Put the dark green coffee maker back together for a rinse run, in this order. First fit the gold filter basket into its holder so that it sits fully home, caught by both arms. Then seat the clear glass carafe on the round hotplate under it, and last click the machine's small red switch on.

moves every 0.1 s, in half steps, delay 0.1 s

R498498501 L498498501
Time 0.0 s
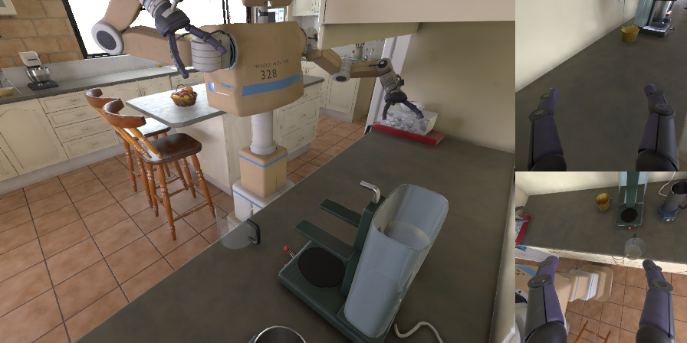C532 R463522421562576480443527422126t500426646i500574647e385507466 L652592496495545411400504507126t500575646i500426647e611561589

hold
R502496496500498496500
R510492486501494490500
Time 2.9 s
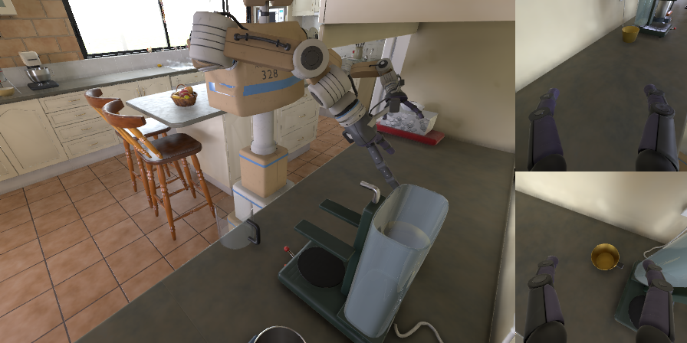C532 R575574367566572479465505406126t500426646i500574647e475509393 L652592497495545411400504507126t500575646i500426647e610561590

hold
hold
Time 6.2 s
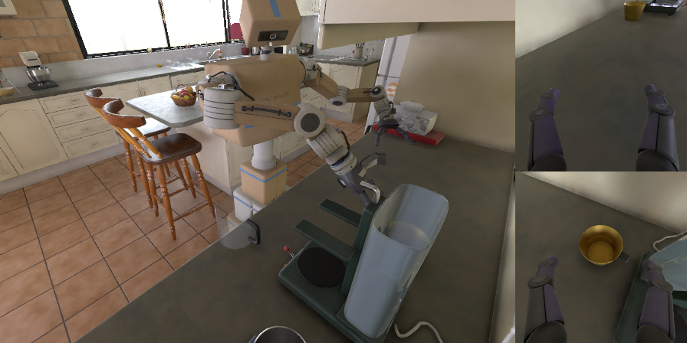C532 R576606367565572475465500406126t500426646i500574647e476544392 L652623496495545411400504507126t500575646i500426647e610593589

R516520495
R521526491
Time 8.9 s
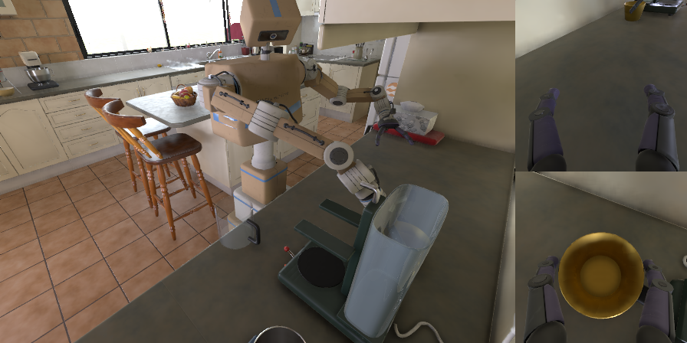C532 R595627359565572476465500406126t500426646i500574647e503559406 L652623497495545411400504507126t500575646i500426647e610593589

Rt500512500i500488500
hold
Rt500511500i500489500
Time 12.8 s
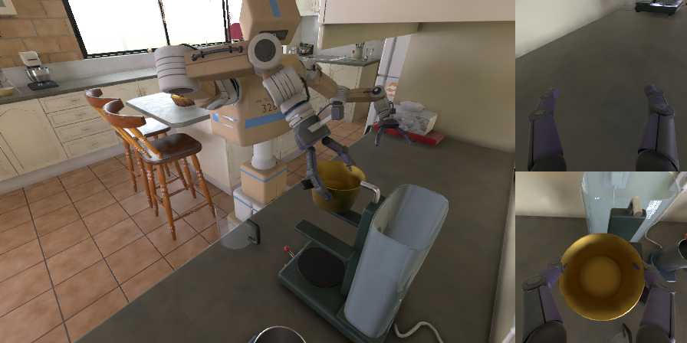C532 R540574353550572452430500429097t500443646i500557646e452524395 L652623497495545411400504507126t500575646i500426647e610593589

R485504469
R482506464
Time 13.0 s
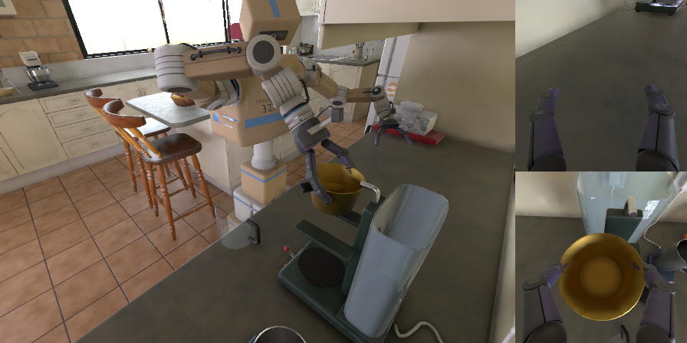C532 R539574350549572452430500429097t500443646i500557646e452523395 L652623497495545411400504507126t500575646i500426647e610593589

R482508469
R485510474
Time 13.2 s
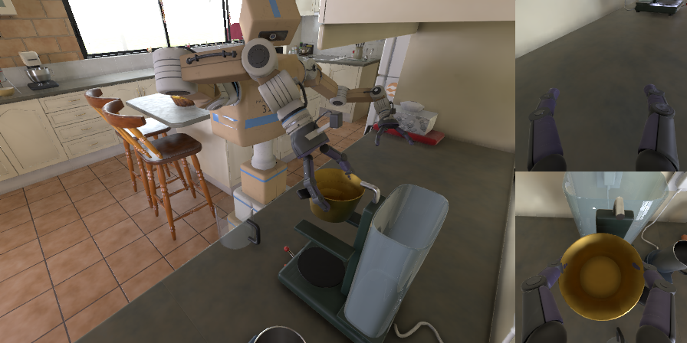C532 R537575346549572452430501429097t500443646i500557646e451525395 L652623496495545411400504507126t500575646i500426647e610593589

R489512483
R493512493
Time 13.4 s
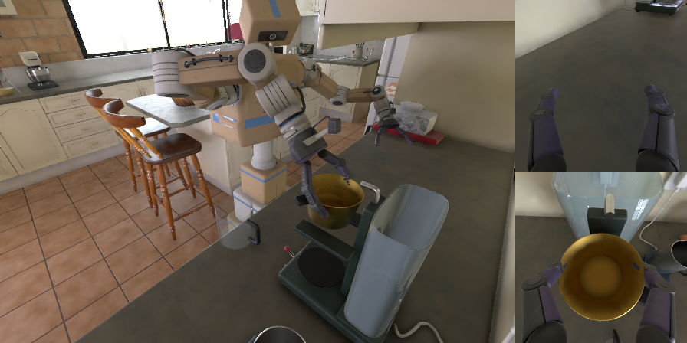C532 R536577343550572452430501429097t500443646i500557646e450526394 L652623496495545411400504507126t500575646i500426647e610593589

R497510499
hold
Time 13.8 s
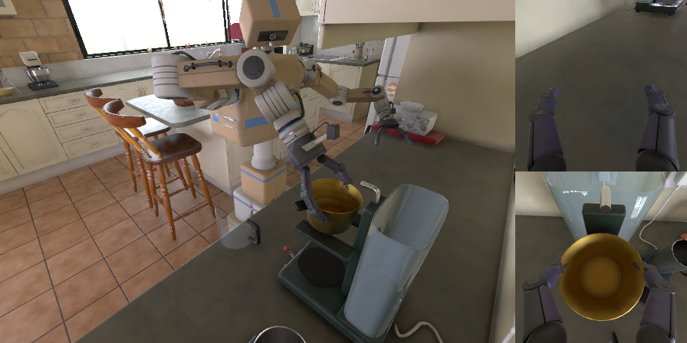C532 R536579343549572452430500429097t500443646i500557646e450527394 L652623497495545411400504507126t500575646i500426647e610593589

hold
R498498501
hold
R500498500
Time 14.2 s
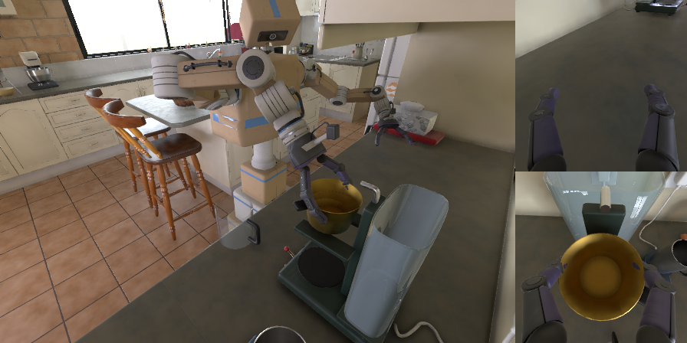C532 R536579343549572452430500429097t500443646i500557646e449527394 L652623497495545411400504507126t500575646i500426647e610593589

R502500499
hold
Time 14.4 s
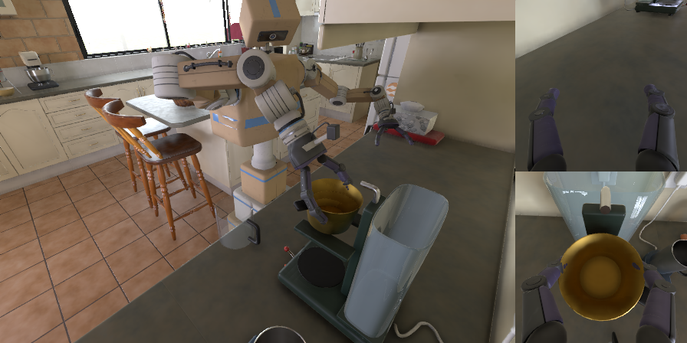C532 R536579342549572452430500429097t500443646i500557646e450527394 L652623497495545411400504507126t500575646i500426647e610593589

hold
hold
Rt500509501i500481501
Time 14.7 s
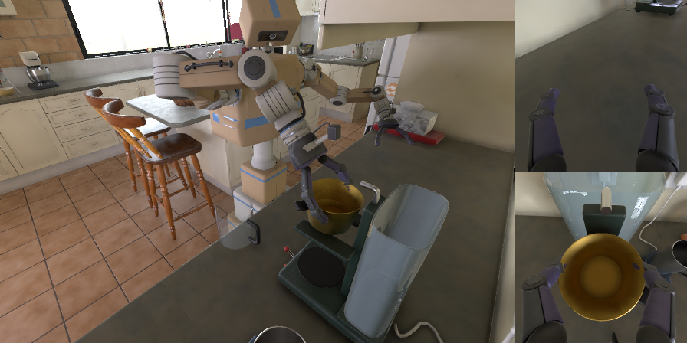C532 R536579342549572451430500429099t500442646i500558646e450527394 L652623497495545411400504507126t500575646i500426647e610593589

Rt500501500i500498500
Rt500498500i500502500
Rt500496500i500503500
R497498502t500491501i500508501
Rt500484500i500516500
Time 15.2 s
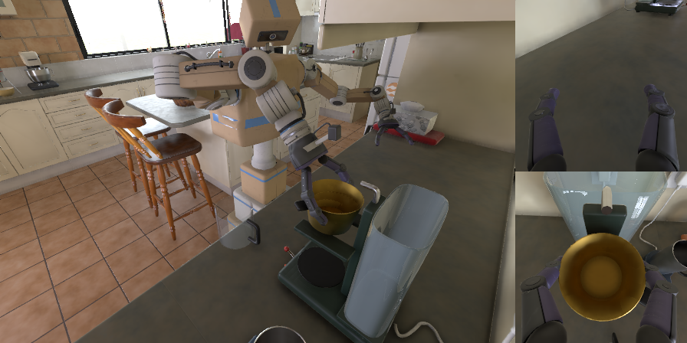C532 R536579342549572452430500429104t500440646i500560646e450527394 L652623496495545411400504507126t500575646i500426647e610593589

Rt500487500i500513500
Rt500494500i500506500
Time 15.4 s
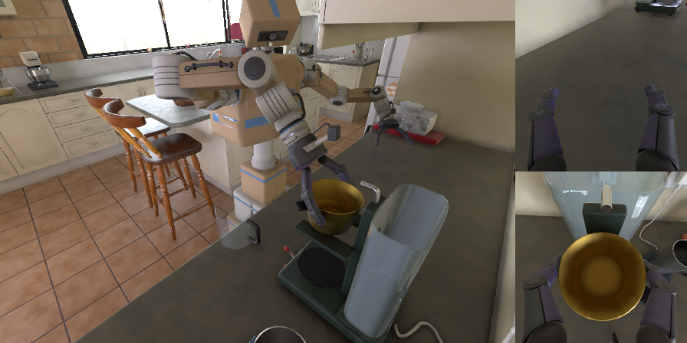C532 R536579342549572452430500429120t500432647i500568647e450528394 L652623496495545411400504507126t500575646i500426647e610593589

hold
Rt500501500
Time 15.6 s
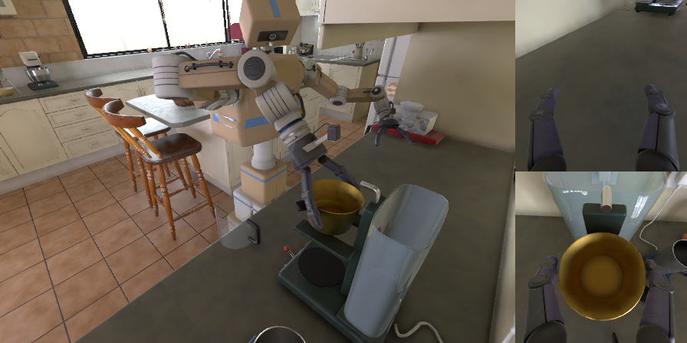C532 R536579342549572452430500429126t500425646i500575646e450528394 L652623496495545411400504507126t500575646i500426647e610593589

R493488507
R480472517
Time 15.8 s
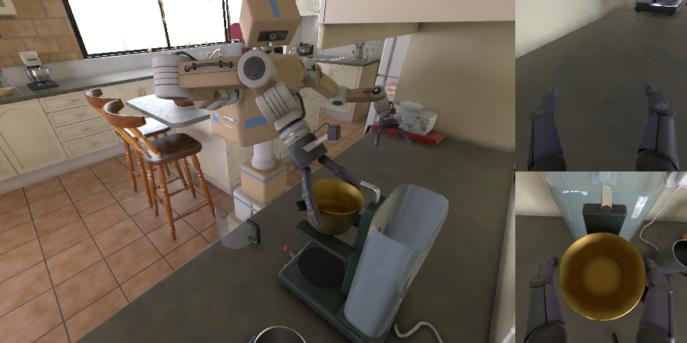C532 R536579342549572452430500429126t500426646i500574646e450528394 L652623496495545411400504507126t500575646i500426647e610593589

R471460528
R469456529
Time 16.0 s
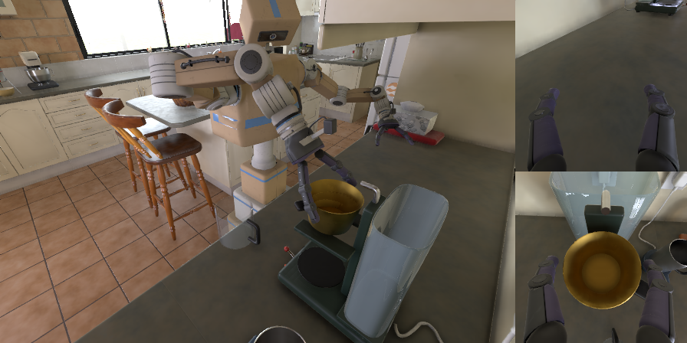C532 R534575345550572452430500429126t500426646i500574646e448527394 L652623496495545411400504507126t500575646i500426647e610593589

R476464522
R488482510
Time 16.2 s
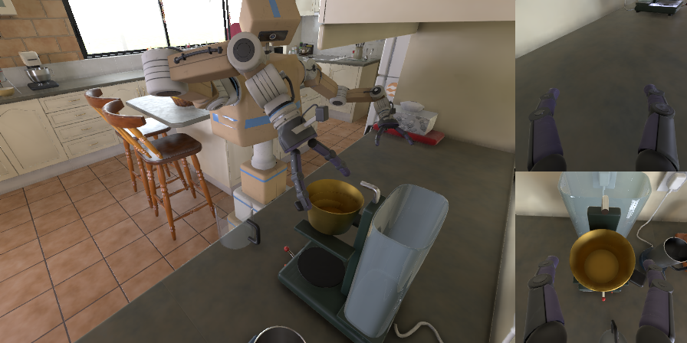C532 R531571348550572451430500429126t500426646i500574646e445525395 L652623497495545411400504507126t500575646i500426647e610593589

hold
R498498501
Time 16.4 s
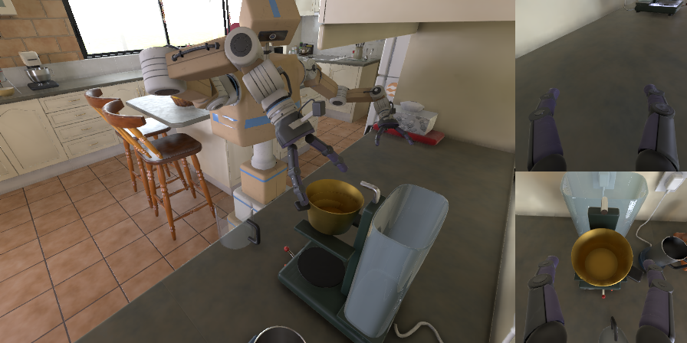C532 R530570348550572452430500429126t500426646i500574646e444525396 L652623497495545411400504507126t500575646i500426647e610593589

hold
R497494502 L497494502
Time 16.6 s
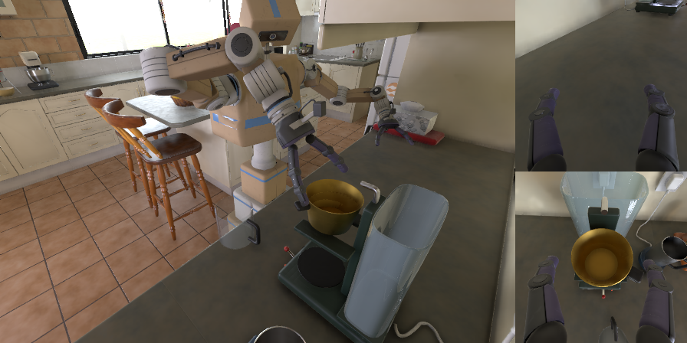C532 R530570348549572452430500429126t500426646i500574646e444525396 L652623496495545411400504507126t500575646i500426647e610593589

R497482502e507496493 L497482502e501488494
R498466501e510490489 L498466501e501470494
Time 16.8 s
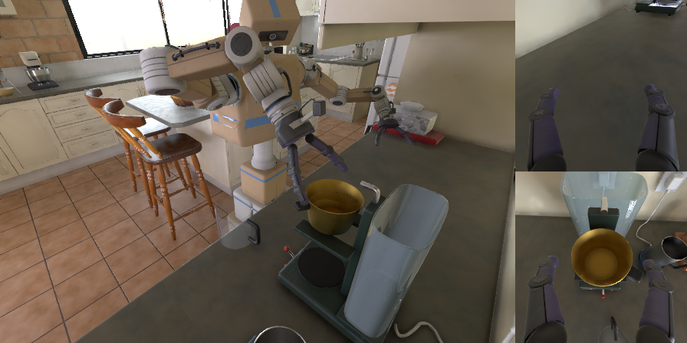C532 R530569348549572452430500429126t500426646i500574646e444524396 L652623497495545411400504507126t500575646i500426647e610593589

R498454501e511482488 L497452499e501458494
R497446502e513476491 L498444501e502454496
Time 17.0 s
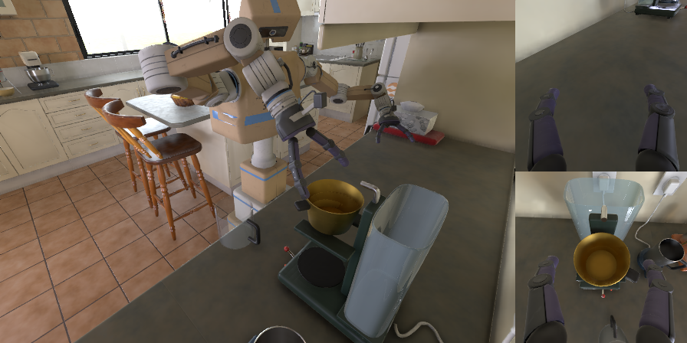C532 R530565348550572452430500429126t500426646i500574646e444523395 L652618496495545411400504507126t500575646i500426647e610590589

R497450502e512474492 L498448501e502456496
R498452501e511472495 L498450501e502456496
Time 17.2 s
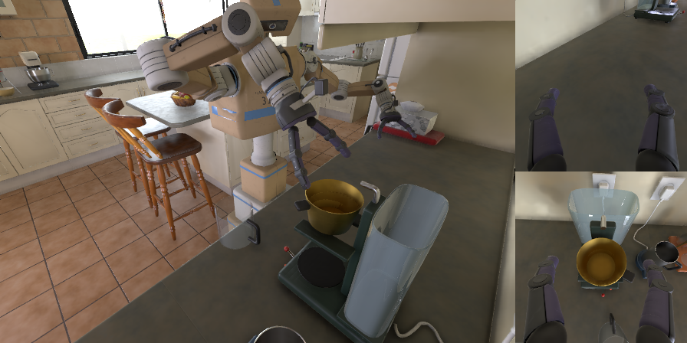C532 R530559349550572452430501429126t500426646i500574646e445521394 L652612496495545411400504507126t500575646i500426647e610585589

R498458501e510472494 L497458502e502460496
R498458501e510472494 L497458502e502460496
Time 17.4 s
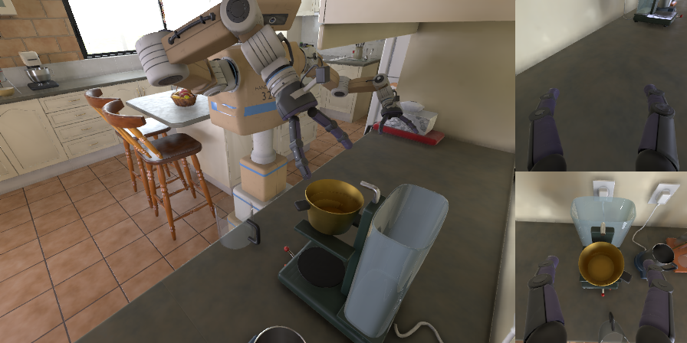C532 R530554348550572452430500429126t500426646i500574646e446518394 L652608496495545411400504507126t500575646i500426647e611581589

R498458501e510474494 L496458500e501460494
R497462502e510476494 L497462499e501460494
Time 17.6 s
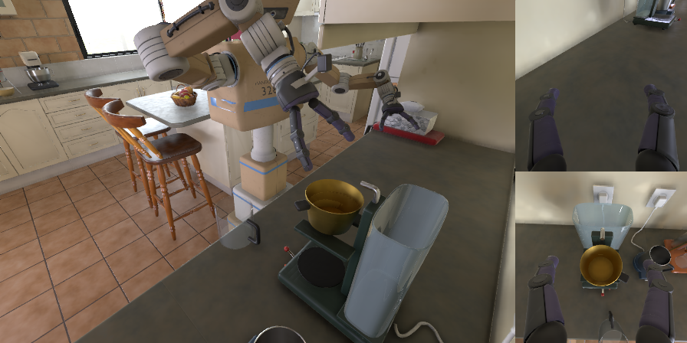C532 R530550348549572452430500429126t500426646i500574646e446515393 L652603496495545411400504507126t500575646i500426647e610576589

R497476502e507486493 L498474501e501466494
Re510500494
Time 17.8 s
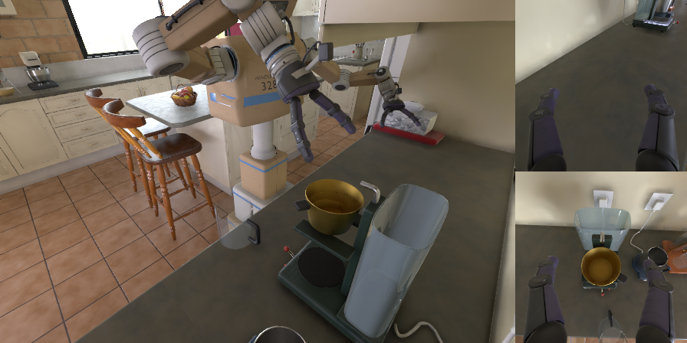C532 R530547348549572452430500429126t500426646i500574646e447512392 L652600496495545411400504507126t500575646i500426647e610572589

R498496501
hold
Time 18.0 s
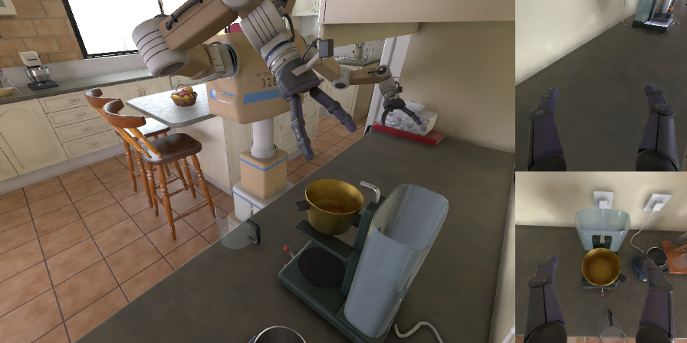C532 R530546348549572452430500429126t500426646i500574646e447512392 L652599496495545411400504508126t500575646i500426647e610569588

hold
hold
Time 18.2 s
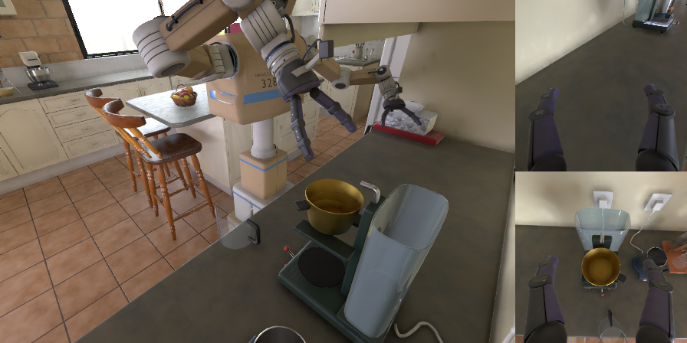C532 R530546348549572452430500429126t500426646i500574646e447512392 L652599496495545411400504507126t500575646i500426647e610570588

R484508505507506493500
R468522509515512483500e453516504
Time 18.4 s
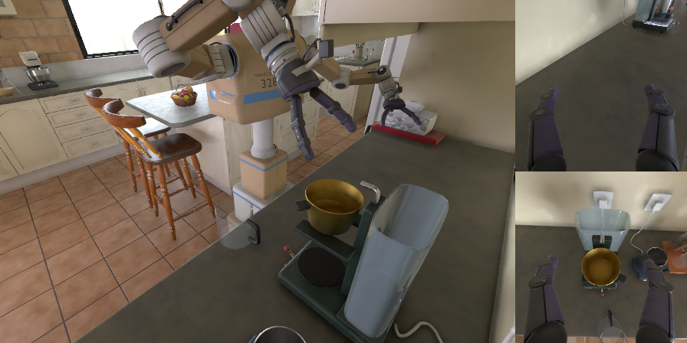C532 R530546349550572452429501429126t500426646i500574646e447512392 L652599496495545411400504507126t500575646i500426647e610570588

R448538512528516473500e425530510
R432550513538520466500
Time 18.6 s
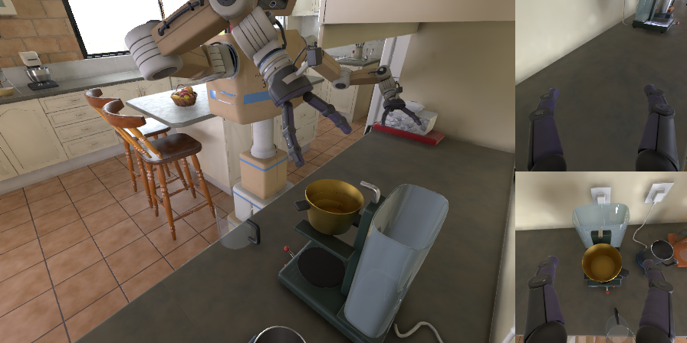C532 R526550350553572454426511434126t500426646i500574646e442514392 L652599496495545411400504508126t500575646i500426647e610570588

R422558515546524464500
R419558514549524466500
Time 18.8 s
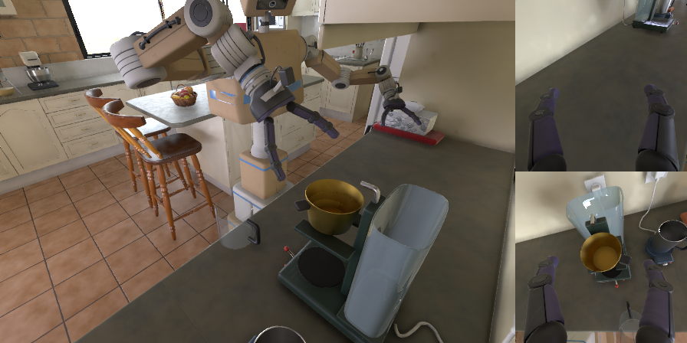C532 R519556351558571460424531444126t500426646i500574646e432519394 L652599497495545411400504508126t500575646i500426647e610570588

R416556514553524468500
R410556512557524470500
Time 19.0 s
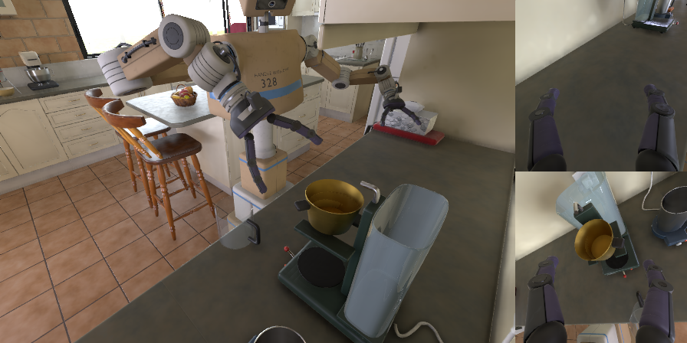C532 R510563353564570468424550458126t500426646i500574647e421524398 L652599496495545411400504507126t500575646i500426647e610570588

R407554510558524475500
R404552509558524479500
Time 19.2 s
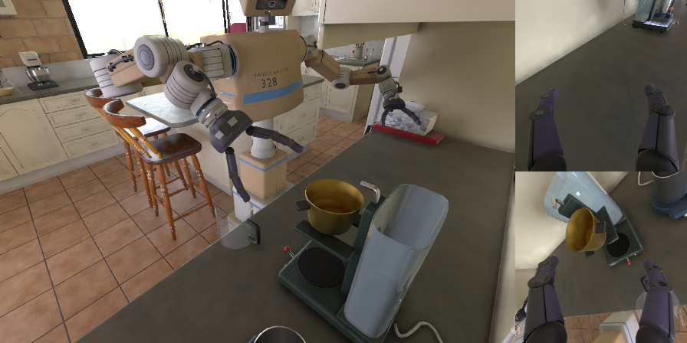C532 R501569354569569477427565478126t500426646i500574647e412527404 L652599496495545411400504508126t500575646i500426647e610570588

R402552511560524483500
R407552510562522486500
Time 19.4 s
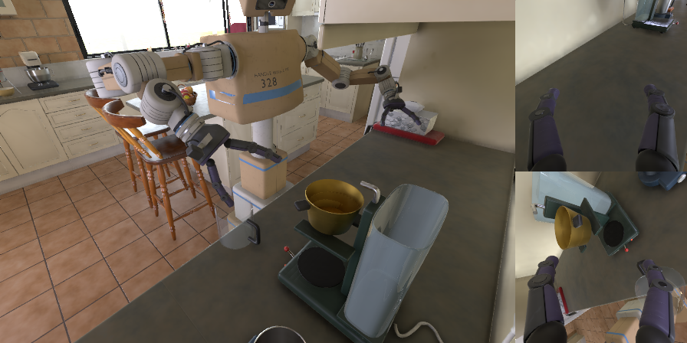C532 R490575355572568485431573500126t500426646i500574647e407529409 L652599496495545411400504508126t500575646i500426647e610570588

R408552509563522491500
R415552512562520496500
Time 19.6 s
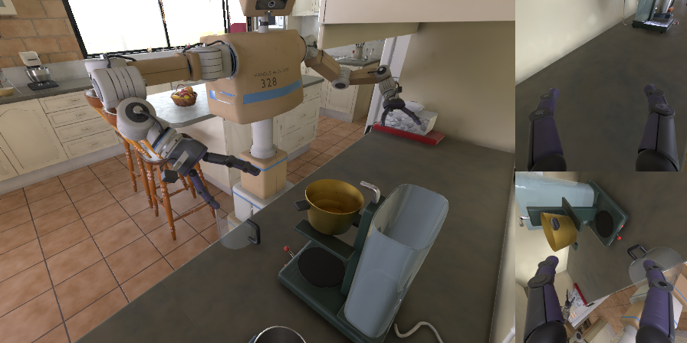C532 R480580356575566495436574523126t500426646i500574647e404529411 L652599496495545411400504508126t500575646i500426647e610570588

R420558516564520499500
R431560518563518505500
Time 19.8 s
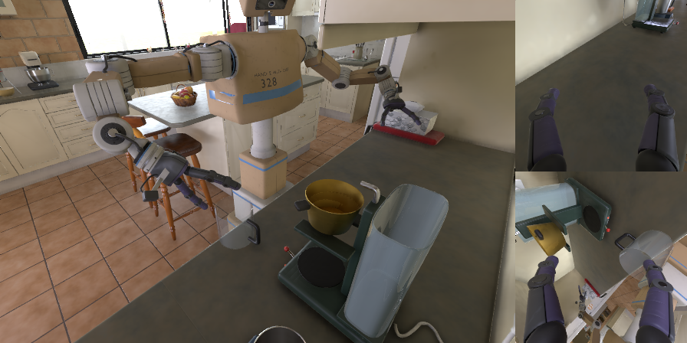C532 R471587358576565505440566544126t500426646i500574647e405529411 L652599496495545411400504507126t500575646i500426647e610570588

R451554520555516508500e575516442
R471548521546514509500e583516444
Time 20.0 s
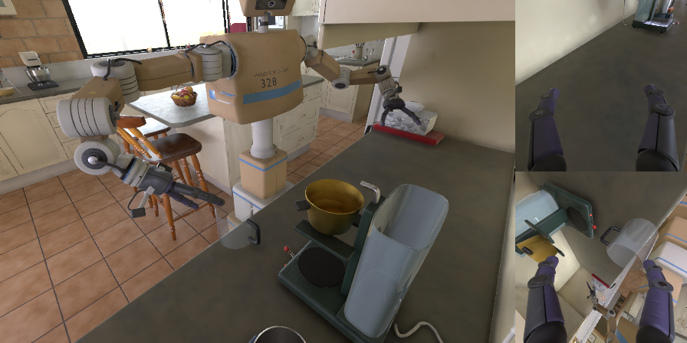C532 R463594360575564514443553563126t500426646i500574647e410531406 L652599496495545411400504507126t500575646i500426647e610570588

R477542520541512509500e586512449
R478550521545512514500e575518461
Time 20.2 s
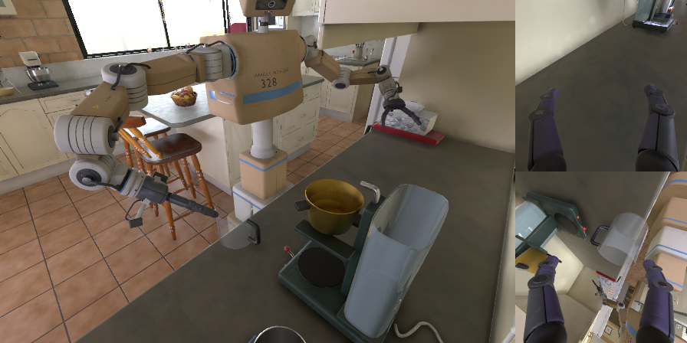C532 R460599362575563520446541574126t500426646i500574647e418532400 L652599496495546411400504507126t500575646i500426647e610570588

R480560525550514518500
R484558527547512517500
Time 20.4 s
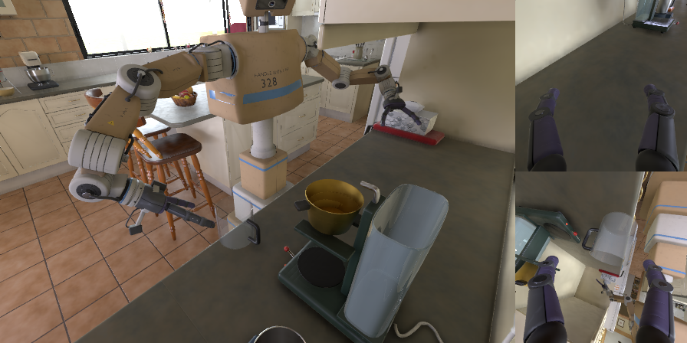C532 R458605364573563528448524582126t500426646i500574647e426534396 L652599496495546411400504507126t500575646i500426647e610570588

R489546524536510515500
R495526515520506509500
